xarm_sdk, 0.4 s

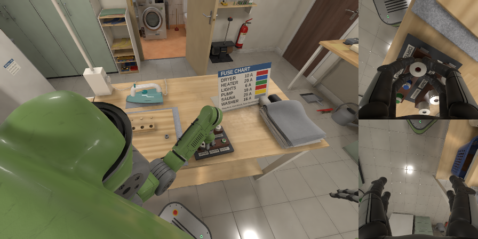R 468 -413 205, 0 1 -100, 58 81 1, 126, tips 18 -74 147, 18 74 147, -18 74 147, -18 -74 147. L 459 159 63, 0 0 -100, 22 97 0, 14, tips 19 15 146, 18 -15 146, -18 -16 146, -18 14 145. Base. Head 37 53. Camera 93 44 769, 48 37 -80, 60 -80 0
right.set_servo_cartesian([468.4, -413.4, 204.7, 179.6, -0.1, 144.3])
right.set_gripper_position(850)
right.move_thumb(18.4, -73.9, 146.7)
right.move_index(18.4, 73.7, 146.7)
right.move_middle(-18.4, 73.7, 146.7)
right.move_ring(-18.4, -73.7, 146.7)
left.set_servo_cartesian([459.4, 159.1, 63.5, -179.8, -0.1, 167.1])
left.set_gripper_position(93)
left.move_thumb(18.7, 14.7, 145.8)
left.move_index(18.4, -15.1, 145.6)
left.move_middle(-18.4, -15.5, 145.7)
left.move_ring(-18.4, 14.5, 145.5)
base.move(0.0, 0.0, 0.0)
head.move(37.1, 52.7)

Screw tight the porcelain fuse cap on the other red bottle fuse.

right.set_servo_cartesian([468.2, -413.3, 204.9, 179.6, -0.1, 144.3])
right.move_ring(-18.4, -73.6, 146.7)
left.set_servo_cartesian([458.8, 159.6, 64.4, -179.7, -0.3, 135.2])
left.set_gripper_position(0)
left.move_thumb(18.4, 0.5, 139.2)
left.move_index(18.4, 5.9, 135.6)
left.move_middle(-18.4, 5.8, 135.3)
left.move_ring(-18.4, -6.2, 136.0)
base.move(-0.1, 0.0, 0.0)
